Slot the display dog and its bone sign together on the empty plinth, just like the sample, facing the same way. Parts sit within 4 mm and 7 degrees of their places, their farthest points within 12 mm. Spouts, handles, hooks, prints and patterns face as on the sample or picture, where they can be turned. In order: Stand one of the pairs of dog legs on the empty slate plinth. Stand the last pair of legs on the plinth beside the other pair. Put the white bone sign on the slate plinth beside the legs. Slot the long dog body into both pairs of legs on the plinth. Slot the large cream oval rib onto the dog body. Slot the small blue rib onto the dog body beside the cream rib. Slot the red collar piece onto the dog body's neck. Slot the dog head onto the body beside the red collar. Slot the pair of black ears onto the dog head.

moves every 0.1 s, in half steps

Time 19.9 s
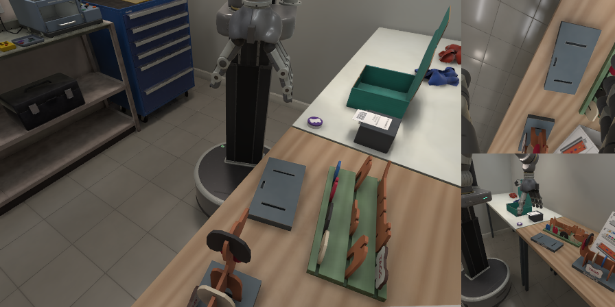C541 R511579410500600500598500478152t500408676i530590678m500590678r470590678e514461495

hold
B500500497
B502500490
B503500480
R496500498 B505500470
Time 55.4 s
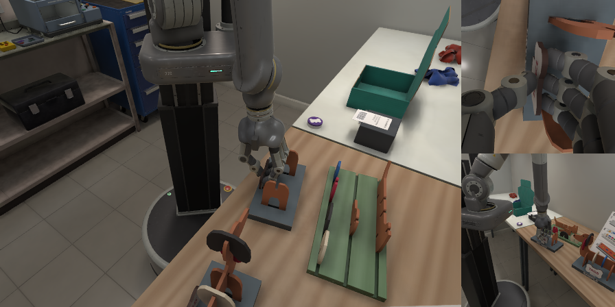C541 R521632388514599496594486469001t500488676i530514678m500512678r470511678e492468402

R499514501
hold
R501502501t500511496i500493497m500493497
hold
hold
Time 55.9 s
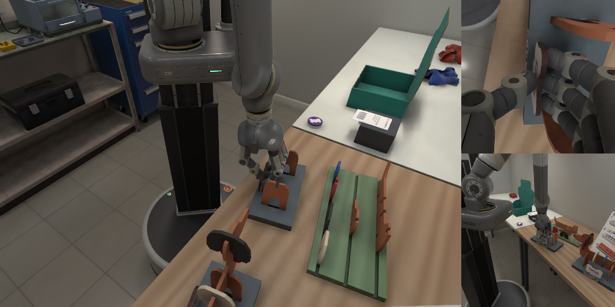C541 R521634388514599496594486469001t500487676i530513678m500512678r470510678e493469400

R500500500t500506498i500497499m500497499r500497499
Rt500500499i500501500m500500501r500500501
Rt500499500i500502500m500502500r500502500
Rt500497500i500503500m500503500r500503500
Rt500497499i500504500m500504499r500504499
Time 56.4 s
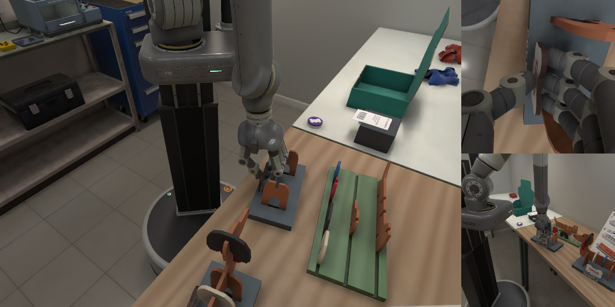C541 R521634388514599496594486469005t500486676i530515678m500514678r470512679e493469400

Rt500494500i500505500m500504500r500505500
Rt500496500i500502500m500503500
Rt500497500i500499500r500503500
Ri500498500
Ri500499500
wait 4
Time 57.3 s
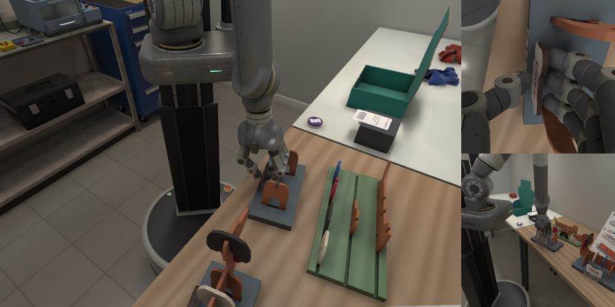C541 R521634388514599496594486469014t500481676i530517678m500518678r470517678e493469400

R500488500
R500470500
R506450497t500497500i500503500m500503500r500503500
R520432492
R544430483500502503500t500497500
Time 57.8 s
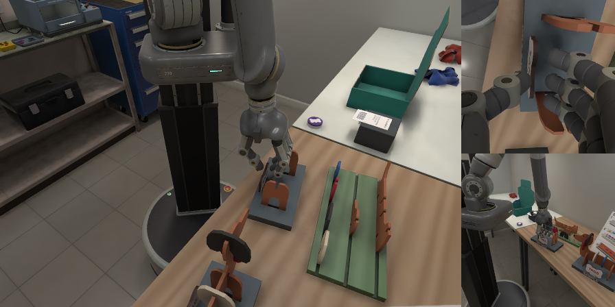C541 R523624387514599496594485469017t500479676i530519678m500519678r470519678e488462409

R572442474
R592462466501502501500e537500525
R596478462501504501500
R597488461501504501500
R599494462500504500500
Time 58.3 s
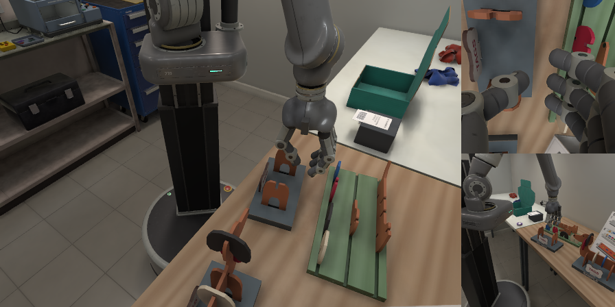C541 R547614378512599497593488466020t500477676i530520678m500520678r470520678e498462415

R599498462499504501500
R599500462499504501500
R599502462
R597502461499504499500
R597504463499504499500
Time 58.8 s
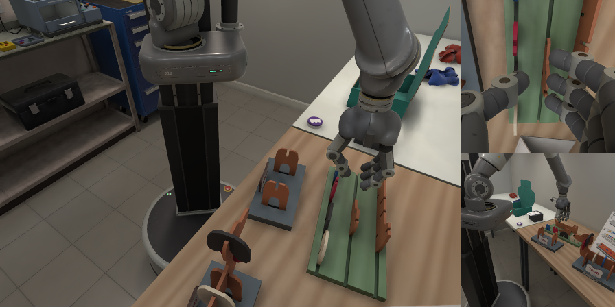C541 R574614367510599496592489462020t500477676i530520678m500520678r470520678e513473411

R594508466500504500500
R577512471
R552516479499502499500
R526514487
R510506496
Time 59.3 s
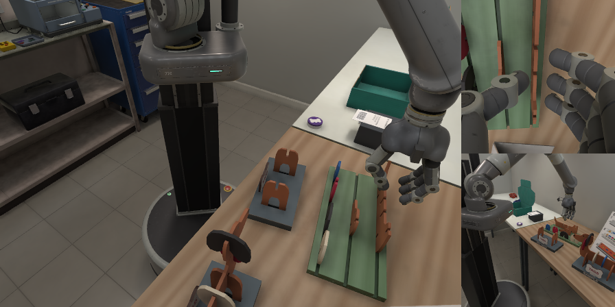C541 R592617360509599496591490460020t500477676i530520678m500520678r470520678e524485408

hold
hold
hold
R499516499
R500534500
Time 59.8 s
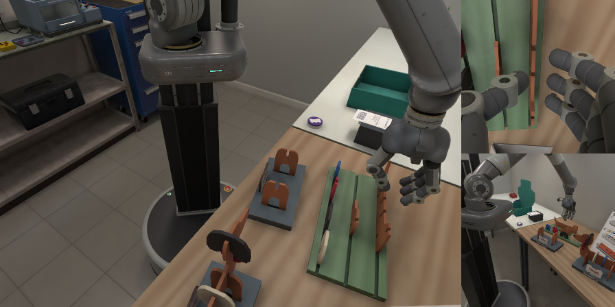C541 R593619360510599496591489460020t500477676i530520678m500520678r470520678e525486407

R499546501
R499548501t500504500i500496500m500495500r500495500
R497544500t500505500i500495500m500494500
R500540500t500505500r500495500
R500534500t500505500i500495500m500494500r500494500
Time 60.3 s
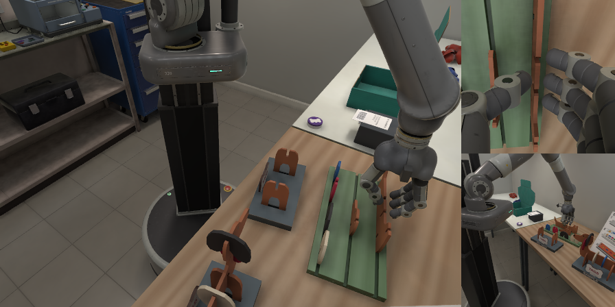C541 R593631360510599496591489460011t500481676i530516678m500516678r470516678e528493404

R500526500t500505500i500495500m500494500r500495500
R500514500t500505500i500495500m500494500r500494500
Rt500505500i500495500m500494500r500494500
Rt500499500i500495500m500499499r500499500
Rt500502499i500499500m500497499r500498499
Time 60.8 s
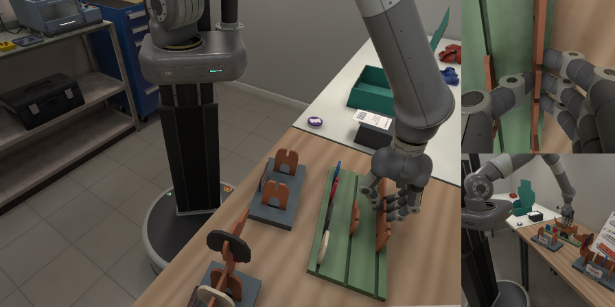C541 R593635361510599496591489460003t500485677i530511679m500511679r470511679e529495403

R499496499t500513494i500495497m500492496r500493496
R499480499t500525487i500490494m500486494r500487494
R499456501t500532482i500485492m500482492r500483492
R497426503500504500500
R493406504500512500500
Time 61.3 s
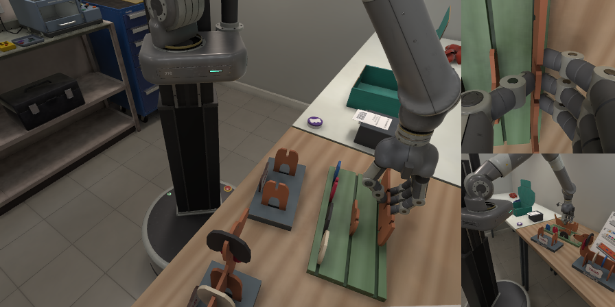C541 R592625361510599496591489459000t500487675i530510677m500509678r470509678e526489406

R486404505500522500500
R478414509501530501500
R476434509500534503500
R474456511500536503500
R474472511501538501500
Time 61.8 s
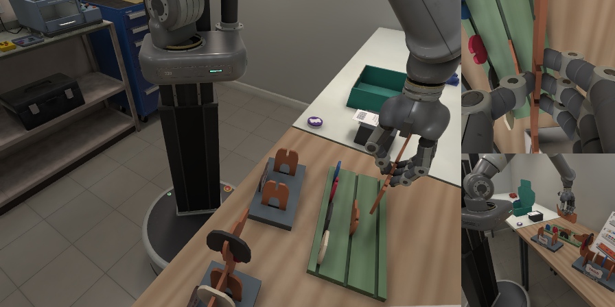C541 R587605363508599493576489435000t500487675i530510677m500509678r470509678e520475416

R476482509500538500500
R476488509500538500500
R477492511501536501500
R474496511500536503500e505492528
R473498509499536501500e505492528
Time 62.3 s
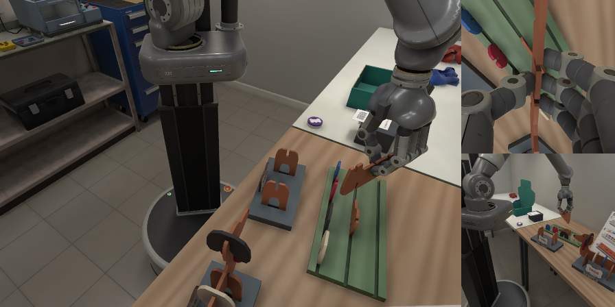C541 R580602365505599490548489413000t500487675i530510677m500509678r470509678e519471423

R474500511500536500500e503492524
R476500509500536500500
R476500509500536500500
R474500511501538501500
R474498511501538501500
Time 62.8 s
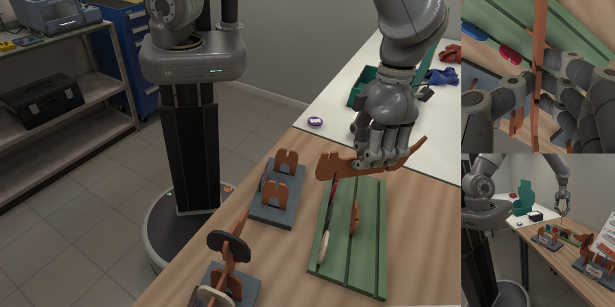C541 R573602368502599490514490402000t500487675i530510677m500509678r470509678e519469429

R476498509499536501500
R476500509499536501500
R474500511500536500500
R474500511500536500500
R476498509500536500500
